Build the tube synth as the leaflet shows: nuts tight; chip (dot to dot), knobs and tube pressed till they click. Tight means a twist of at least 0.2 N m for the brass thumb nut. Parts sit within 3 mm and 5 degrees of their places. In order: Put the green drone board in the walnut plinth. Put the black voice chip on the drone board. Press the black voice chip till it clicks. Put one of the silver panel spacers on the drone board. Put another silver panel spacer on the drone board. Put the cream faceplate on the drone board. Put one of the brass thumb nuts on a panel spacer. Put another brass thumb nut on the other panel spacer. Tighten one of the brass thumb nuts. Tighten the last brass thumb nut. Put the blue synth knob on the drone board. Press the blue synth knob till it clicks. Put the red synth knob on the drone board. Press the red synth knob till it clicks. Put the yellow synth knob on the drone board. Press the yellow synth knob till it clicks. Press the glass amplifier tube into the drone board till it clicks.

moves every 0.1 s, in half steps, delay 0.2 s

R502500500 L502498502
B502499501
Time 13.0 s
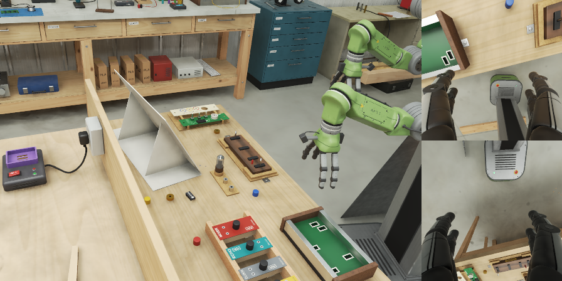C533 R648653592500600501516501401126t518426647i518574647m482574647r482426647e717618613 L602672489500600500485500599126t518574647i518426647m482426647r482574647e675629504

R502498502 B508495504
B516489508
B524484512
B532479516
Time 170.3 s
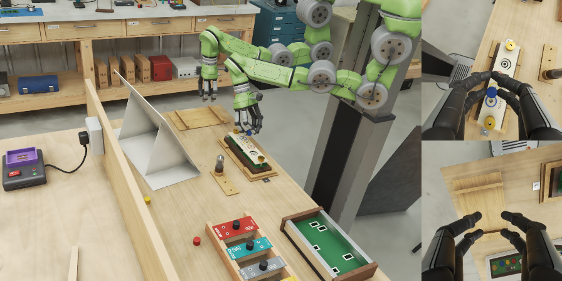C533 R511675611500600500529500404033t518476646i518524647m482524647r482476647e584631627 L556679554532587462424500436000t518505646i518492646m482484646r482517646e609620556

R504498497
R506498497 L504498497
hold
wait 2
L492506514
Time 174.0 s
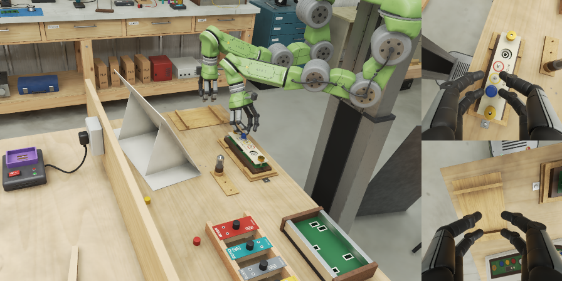C533 R512675611500600500529500404033t518476646i518524647m482524647r482476647e585631627 L552681558532587462424500436022t518519647i518481647m482480646r482519647e605621558

Lt500495500i500505500m500504500r500495500
Lt500495500i500505500m500504500r500494500
Lt500495500i500505500m500504500r500494500
Lt500495500i500505500m500504500r500494500
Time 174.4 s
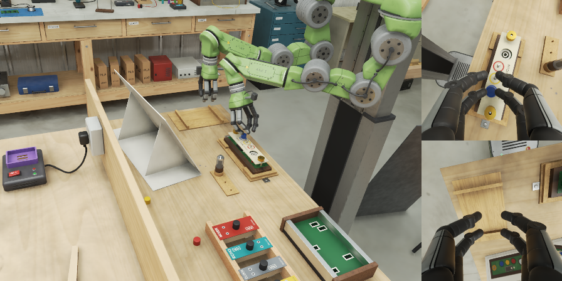C533 R512675611500600500529500404033t518476646i518524647m482524647r482476647e585631627 L552681558532587462424500436010t518512647i518486647m482484646r482513647e605621558

Lt500495500i500505500m500504500r500494500
Lt500495500i500505500m500504500r500495500
L502504500i500505500m500505500
L502514500
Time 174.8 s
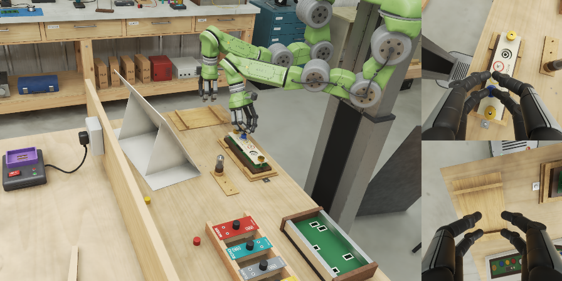C533 R512675611500600500529500404033t518476646i518524647m482524647r482476647e585631627 L552681558532587462424500436000t518507647i518492647m482489646r482507647e605621558

L502520500m500505500
L506526499t500497498i500505498m500503499r500497499
L506528499t500495498i500507497m500505498r500495498
Lm500505498r500494497
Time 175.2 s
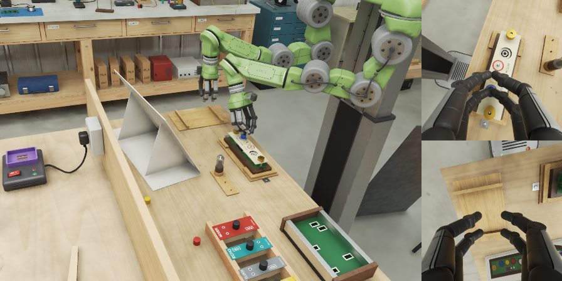C533 R512675611500600500529500404033t518476646i518524647m482524647r482476647e585631627 L551682558532587462423499436000t518506648i518493648m482491647r482505647e604622559

L506528499t500495498i500507497r500494498
hold
hold
L506512501t500498498i500504497m500503500r500498500
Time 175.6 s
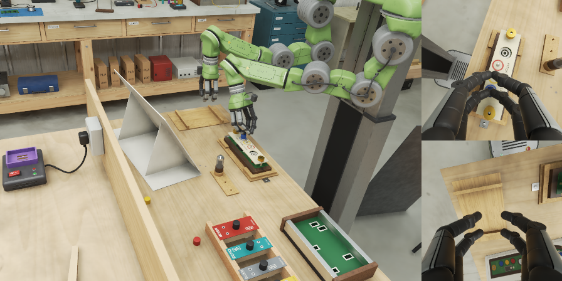C533 R512675611500600500529500404033t518476646i518524647m482524647r482476647e584631627 L551683558531587462423499436000t518505647i518493647m482491645r482504645e604623558

L506492499t500507499i500495499m500496501r500507501
L507472495500500498500t500515499i500487499m500488501r500515501
L509452484t500516500i500485500m500487501r500517501
L517456458505500505500
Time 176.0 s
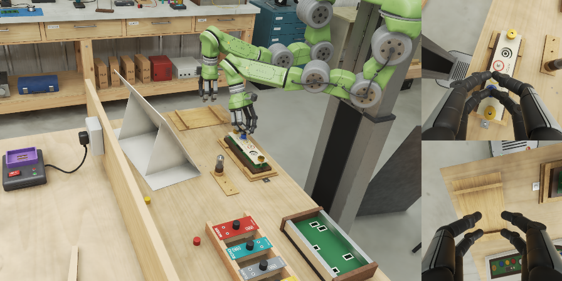C533 R512675611500600500529500404033t518476646i518524647m482524647r482476647e584631627 L551682558532587462423500436000t518507647i518493647m482491646r482505646e605622558

L529476425512500508500t500504500
L534492398514500512500
L533498386515500514500
L533500384517500513500
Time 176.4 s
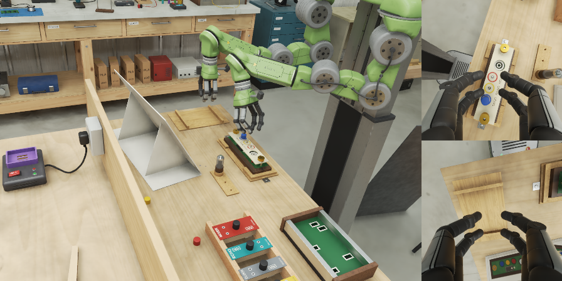C533 R512675611500600500529500404033t518476646i518524647m482524647r482476647e585631627 L555675548528590467423500436028t518522646i518478647m482478647r482521647e611619553

L533500386517500513500
L533500386515500514500
L535500385515500514500
L535500385515500514500
